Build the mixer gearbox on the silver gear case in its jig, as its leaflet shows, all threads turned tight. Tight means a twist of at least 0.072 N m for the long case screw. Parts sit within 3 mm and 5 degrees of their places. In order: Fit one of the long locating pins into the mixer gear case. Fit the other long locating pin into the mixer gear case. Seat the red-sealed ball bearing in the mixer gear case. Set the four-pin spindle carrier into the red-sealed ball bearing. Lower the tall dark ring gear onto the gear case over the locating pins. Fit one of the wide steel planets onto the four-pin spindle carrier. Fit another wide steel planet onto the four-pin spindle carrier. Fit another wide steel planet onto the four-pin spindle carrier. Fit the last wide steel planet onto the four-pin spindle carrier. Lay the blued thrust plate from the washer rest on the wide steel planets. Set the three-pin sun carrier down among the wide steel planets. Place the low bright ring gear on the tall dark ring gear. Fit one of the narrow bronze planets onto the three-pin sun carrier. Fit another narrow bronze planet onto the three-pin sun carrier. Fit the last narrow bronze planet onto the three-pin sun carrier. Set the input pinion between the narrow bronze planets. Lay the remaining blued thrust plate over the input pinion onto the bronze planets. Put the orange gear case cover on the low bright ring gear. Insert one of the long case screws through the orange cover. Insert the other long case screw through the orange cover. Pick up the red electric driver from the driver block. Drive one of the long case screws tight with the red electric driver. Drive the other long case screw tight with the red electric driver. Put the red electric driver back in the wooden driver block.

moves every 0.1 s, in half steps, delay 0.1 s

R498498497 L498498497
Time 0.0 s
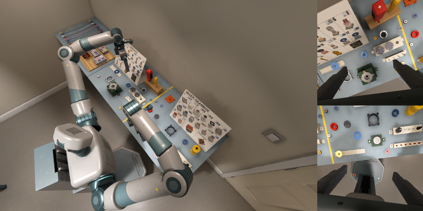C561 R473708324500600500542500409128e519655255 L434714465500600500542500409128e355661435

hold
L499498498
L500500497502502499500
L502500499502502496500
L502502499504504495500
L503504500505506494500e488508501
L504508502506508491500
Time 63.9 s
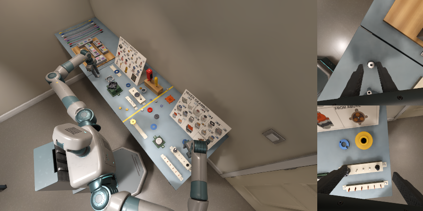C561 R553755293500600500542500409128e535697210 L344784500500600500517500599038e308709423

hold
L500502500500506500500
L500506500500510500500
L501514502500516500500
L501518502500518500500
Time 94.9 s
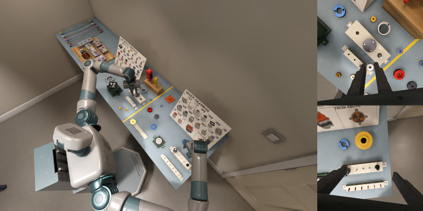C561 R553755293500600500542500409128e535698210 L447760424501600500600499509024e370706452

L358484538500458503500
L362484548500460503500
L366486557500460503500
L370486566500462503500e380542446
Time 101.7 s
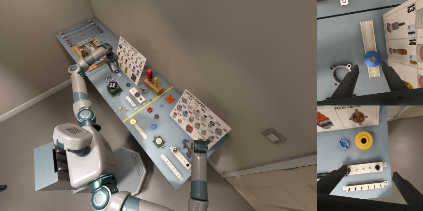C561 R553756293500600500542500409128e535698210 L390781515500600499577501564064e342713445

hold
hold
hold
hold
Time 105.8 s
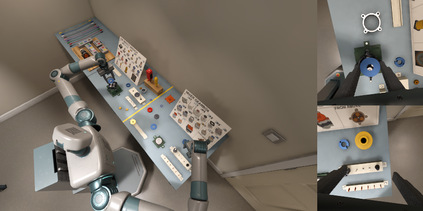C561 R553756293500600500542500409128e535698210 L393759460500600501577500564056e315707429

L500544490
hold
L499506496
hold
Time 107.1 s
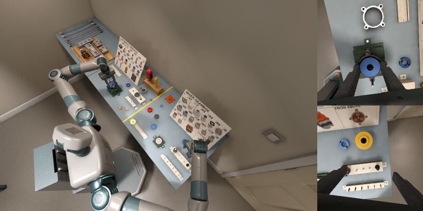C561 R553755293500600500542500409128e535698210 L393768458500600500577500564056e313707428

hold
L498498497500500500510
L499498498500500500506
hold
hold
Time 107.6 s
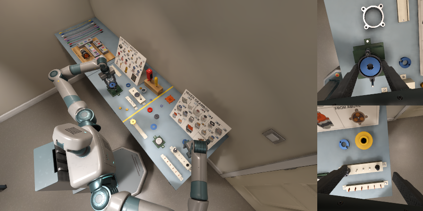C561 R553755293500600500542500409128e535698210 L393768458500600500577500564061e313707428

L499488498
L498466497
L498448497e507508507
L500436497
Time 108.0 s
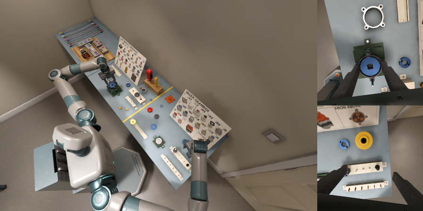C561 R553756293500600500542500409128e535698210 L393767458500600500577500564062e313707428

L500444497
hold
hold
hold
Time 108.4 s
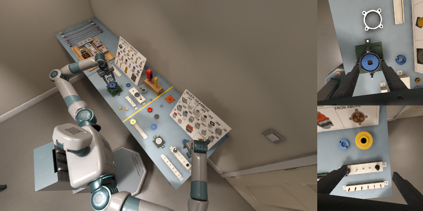C561 R553756293500600500542500409128e535698210 L393758458500600500577500564062e314708429

L498496497
hold
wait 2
L514486492500500500505
L533476484
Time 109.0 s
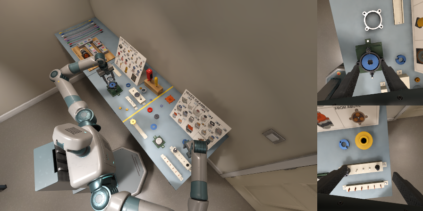C561 R553755293500600500542500409128e535698210 L393757458500600500577500564062e314708429

L565478473
L592490463
L613506455
L624518453
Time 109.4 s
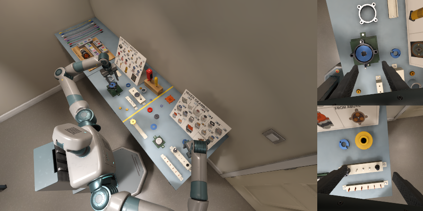C561 R553755293500600500542500409128e535698210 L406755453500600500577500564067e325709437

L627528451
L627534451
L626538449
L624544450
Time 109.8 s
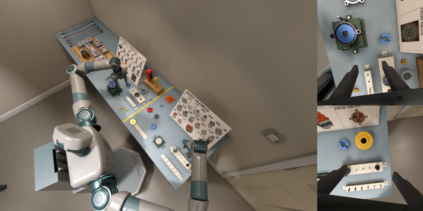C561 R553756293500600500542500409128e535698210 L426761446500600500577501564067e344712446

L621550452
L615554454
L594556462
L569550470
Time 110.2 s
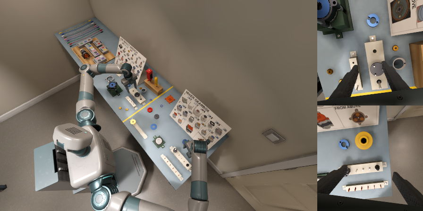C561 R553756293500600500542500409128e535698210 L443768440499600500577501564067e359716451

L539536482e539510506
hold
hold
hold
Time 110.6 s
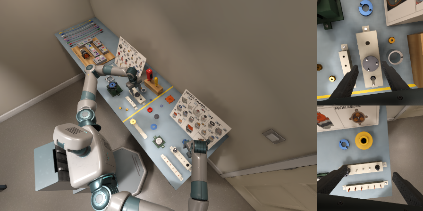C561 R553755293500600500542500409128e535698210 L450774437500600500577500564067e367718452

hold
hold
L500504497
L502512499
L500522500
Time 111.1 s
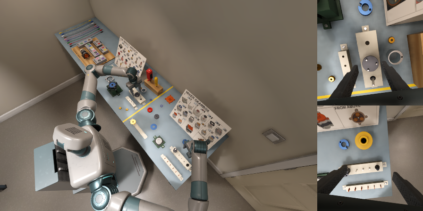C561 R553756293500600500542500409128e535698210 L450774437500600500577500564067e367718452

L500528500
L499528498
L499524498
hold
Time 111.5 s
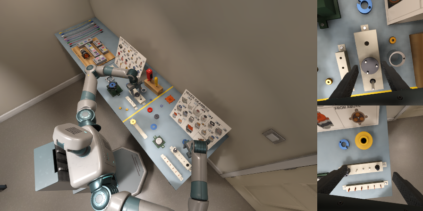C561 R553756293500600500542500409128e535698210 L451779438500600500577500564067e367720452

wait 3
L499498498500500500460
L499498498500500500460
L499498498500500500460
hold
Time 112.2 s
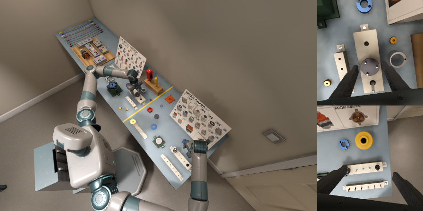C561 R553756293500600500542500409128e535698210 L451781438500600500577500564067e367720452

hold
L500498497502500499460
L500498497502500499490
L499498498500500500490
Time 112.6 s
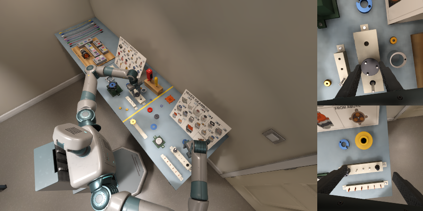C561 R553756293500600500542500409128e535698210 L451781438500600500577500564051e367720452

L499498498500500500490
hold
hold
hold
hold
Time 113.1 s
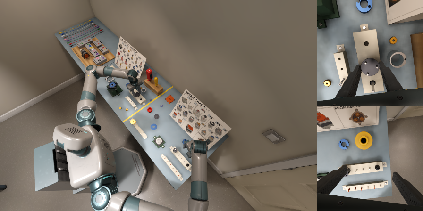C561 R553756293500600500542500409128e535698210 L451781438500600500577500564051e367720452

L498476497
L493452500
L476428505500498500500
L455416513
L425418522
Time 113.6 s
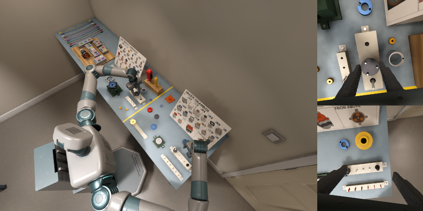C561 R553756293500600500542500409128e535698210 L449774438500600500577500564051e364718452

L400428532501498502500
L385438539
L379444540501496502500
L377448542
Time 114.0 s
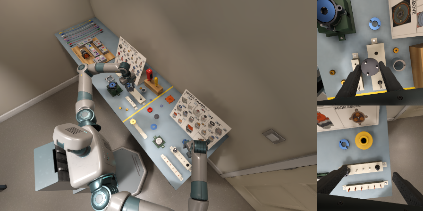C561 R553755293500600500542500409128e535698210 L436763443500600500576500565051e353714449

L377450542500496500500
L374454541e393486451
L374460541500496500500e400486446
L376470540e406490445
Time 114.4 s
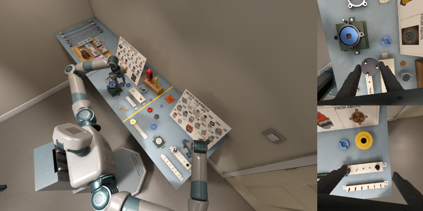C561 R553756293500600500542500409128e535698210 L414755451501600500575500566051e330709439

L384482537501496502500e412482443
L408508529e428474448
L434534521
L461554511
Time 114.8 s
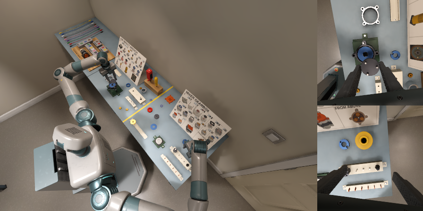C561 R553755293500600500542500409128e535698210 L396753457500600500573500568051e316706430

L481560504
L493544500
hold
L498506497
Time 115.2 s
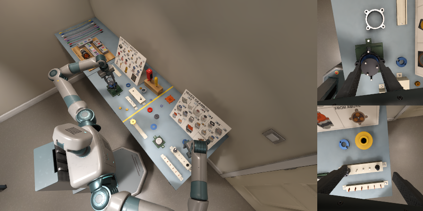C561 R553756293500600500542500409128e535698210 L393762458500600500573500568051e314705428

hold
hold
hold
L499500498500496500500
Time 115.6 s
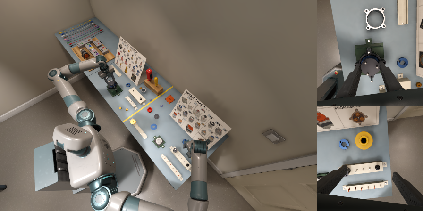C561 R553755293500600500542500409128e535698210 L393763458500600500573500568051e313705428

L499504498500494500500
L499508498
L499510498500498500500
L499510496500508500500
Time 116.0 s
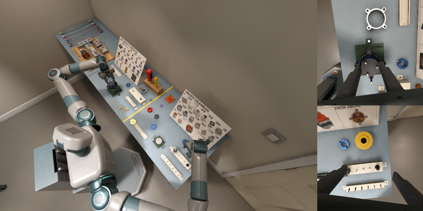C561 R553755293500600500542500409128e535698210 L393764458500600500572500570051e313705428

L499508496500514500500
L500508497500510500500
L499510498500502500500
L499512498500496500500
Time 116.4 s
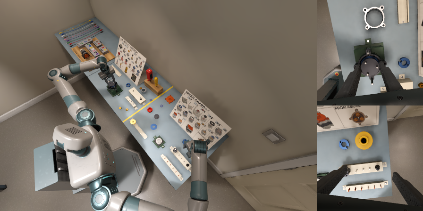C561 R553755293500600500542500409128e535698210 L393766458500600500575500566051e313705428

L498510497500494500500
hold
hold
L500498497
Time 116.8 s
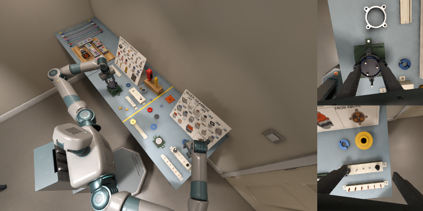C561 R553755293500600500542500409128e535698210 L393768458500600500573500568051e313704428

hold
hold
L499498498500500500510
L499498498500500500507
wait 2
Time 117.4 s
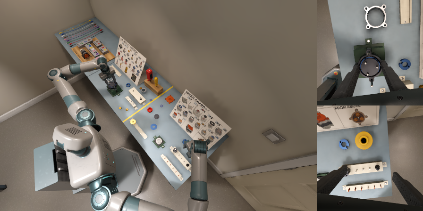C561 R553755293500600500542500409128e535698210 L393768458500600500573500568058e313704428

L499486498
L497464500
L493450510
L484452526e502504503
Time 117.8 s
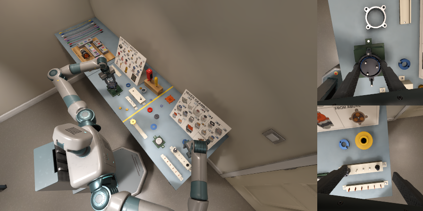C561 R553756293500600500542500409128e535698210 L393766458500600500573500568058e313704428

L470476551500502500530e501504502
L457508578500504500500e501506502
L448536599e501504502
L442552611502504499500e506504505
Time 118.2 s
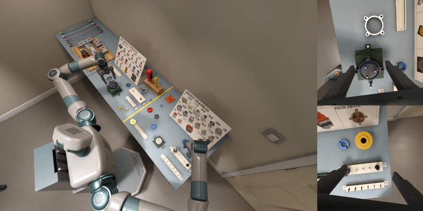C561 R553755293500600500542500409128e535698210 L388762467500600499574500567088e313705428

L442564611503504500500e507506507
L443574605503506500500e514510512
L450578588
L462576564
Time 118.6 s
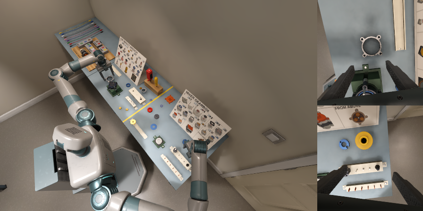C561 R553755293500600500542500409128e535698210 L380771483500600499576500565088e314706429

L476560539503502500500
L487536519
hold
hold
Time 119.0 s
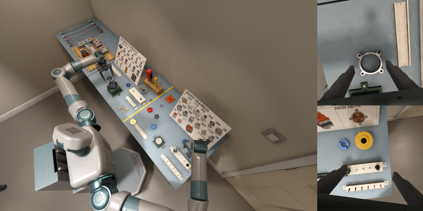C561 R553756293500600500542500409128e535698210 L375783492500600499577500564088e316707430

hold
hold
L502504499
L502512499
L502522499
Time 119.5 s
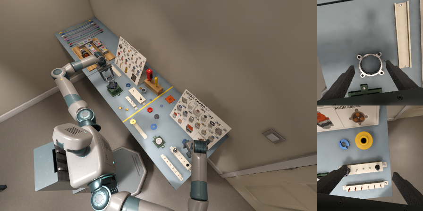C561 R553755293500600500542500409128e535698210 L375783492500600500577500564088e316707430

L502528499
L500528497
L500524497
hold
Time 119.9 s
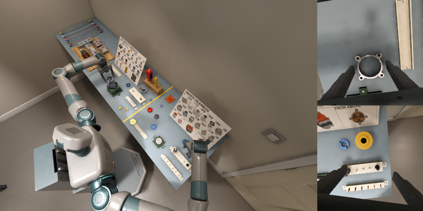C561 R553755293500600500542500409128e535698210 L375787492500600500577500564088e317707431

hold
hold
hold
L498498497500500500460
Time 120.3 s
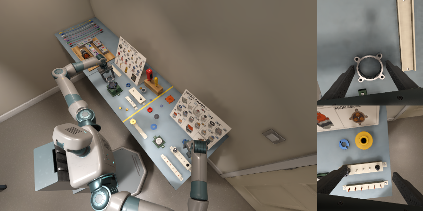C561 R553755293500600500542500409128e535698210 L376789492500600500577500564088e317707431

L499498498500500500460
L499498498500500500460
L499496498500500500490
L499496498500500500490
L499496498500500500490
hold
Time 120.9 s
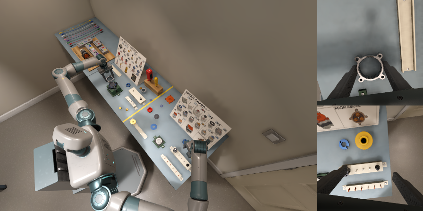C561 R553755293500600500542500409128e535698210 L375789492500600500577500564072e317707431

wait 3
L501472494500498500500
L503442490500496500500
L509406479502488499500e489496491
L514380465502480499500e489496491
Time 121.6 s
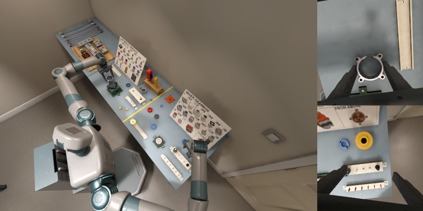C561 R553755293500600500542500409128e535698210 L376783491500600500575500566072e316706430

L521366453500470500500e489498491
L525366442500464500500
L528388436500460500500
L531414431500456500500
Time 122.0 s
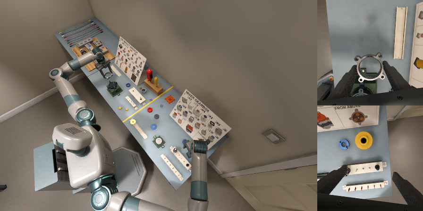C561 R553755293500600500542500409128e535698210 L380763483500600501562499578072e315705429

L535442425498452501500
L537464422498450501500
L539476420499450498500
L538482419499450498500e500500500
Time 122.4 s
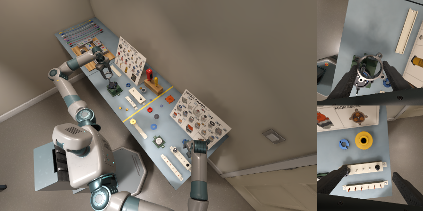C561 R553756293500600500542500409128e535698210 L385756473499600501542500591072e314704429

L536486423499452498500e505502504
L531494431500454500500e506504505
L525510445500464500500e502504503
L516524461499476498500
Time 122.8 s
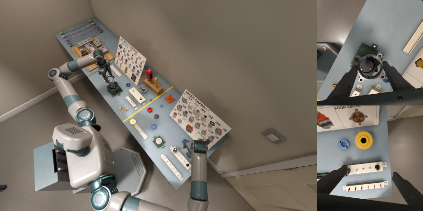C561 R553756293500600500542500409128e535698210 L391754461500600501516499599072e314704428

L508522477
L503512488499494498500
hold
hold
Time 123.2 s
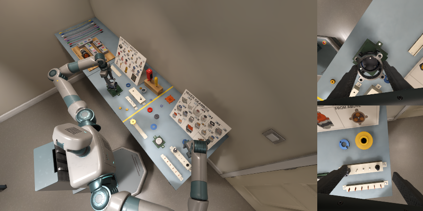C561 R553755293500600500542500409128e535698210 L393758458500600500508500600072e314704428

hold
L499498498
hold
L499502498
L500506497
L500512497
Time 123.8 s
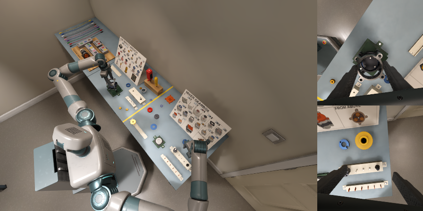C561 R553755293500600500542500409128e535698210 L393758458500600500508500600072e314704428

L500518497
L499522498
L499526498
L499528498
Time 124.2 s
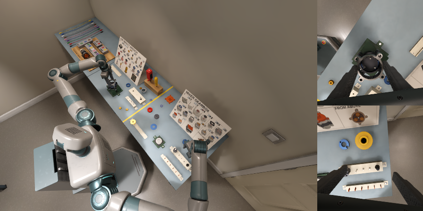C561 R553756293500600500542500409128e535698210 L393761458500600500508500600072e314704428

L499526498
L498520497
L499512496
hold
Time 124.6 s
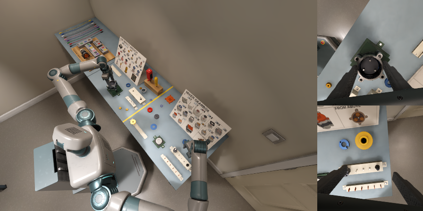C561 R553755293500600500542500409128e535698210 L393766458500600500508500600072e313704428

L500500497
hold
hold
L499500498500500500510
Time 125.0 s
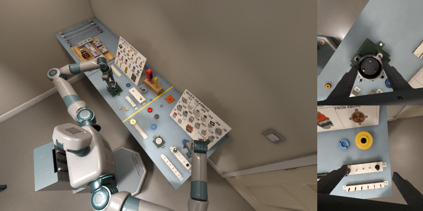C561 R553755293500600500542500409128e535698210 L393767458500600500508500600072e313704428

L499500498500500500508
hold
hold
R498492497502500499500 L498488497
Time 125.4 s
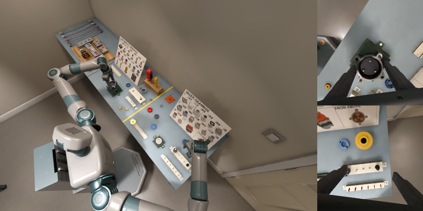C561 R553756293500600500542500409128e535698210 L393767458500600500508500600080e313704428

R498484497 L499476496
R499480498 L499456496
R499484498 L500436497
L499428498e513506511
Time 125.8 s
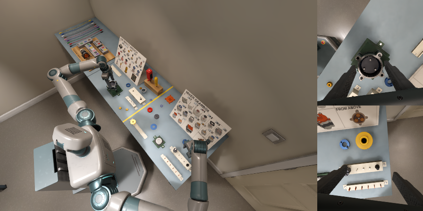C561 R553753293500600500542500409128e535697210 L393762458500600500508500600080e314704428

L499434498
L499452498
hold
hold
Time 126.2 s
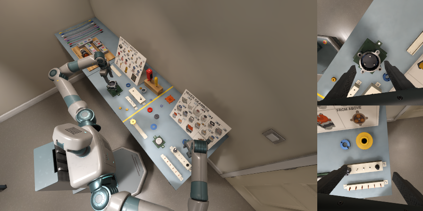C561 R553753293500600500542500409128e535697210 L393753458500600500508500600080e315704429

hold
hold
hold
B500496499
B502485496
